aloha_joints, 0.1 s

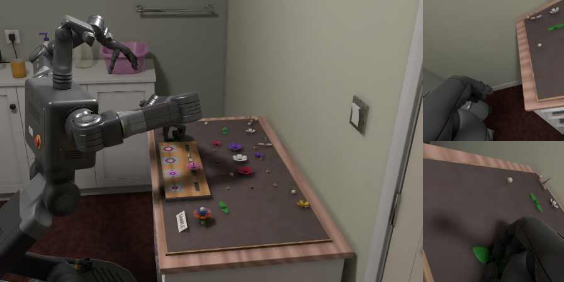R joints 104 9 -109 100 -126 69 -87, 496 68 6, 0 0 -100, 98 19 0, 2, tips 18 33 106, 19 58 108, 6 43 68, -10 40 60, -21 40 55. L joints 118 79 -70 123 -91 95 -137, 401 338 264, 0 0 -100, -100 0 0, 96, tips 15 12 123, 21 -106 124, 4 -106 125, -13 -107 122, -28 -104 102. Torso joints 202. Base. Camera -379 -1551 893, 50 75 -43, 84 -54 2
[2.062, 1.380, -1.221, 2.139, -1.587, 1.654, -2.395, 1.00, 0.015, 0.012, 0.123, 0.021, -0.106, 0.124, 0.004, -0.106, 0.125, -0.013, -0.107, 0.122, -0.028, -0.104, 0.102, 1.822, 0.157, -1.896, 1.754, -2.200, 1.199, -1.526, 0.03, 0.018, 0.033, 0.106, 0.019, 0.058, 0.108, 0.006, 0.043, 0.068, -0.010, 0.040, 0.060, -0.021, 0.040, 0.055, 0.202, 0.000, 0.000, 0.000]

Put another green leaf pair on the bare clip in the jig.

[2.062, 1.380, -1.222, 2.138, -1.587, 1.654, -2.395, 1.00, 0.015, 0.012, 0.123, 0.021, -0.106, 0.124, 0.004, -0.106, 0.125, -0.013, -0.107, 0.122, -0.028, -0.104, 0.102, 1.833, 0.158, -1.889, 1.756, -2.186, 1.204, -1.533, 0.01, 0.018, 0.034, 0.106, 0.019, 0.056, 0.107, 0.006, 0.044, 0.067, -0.010, 0.041, 0.059, -0.021, 0.041, 0.054, 0.201, 0.000, 0.000, 0.000]
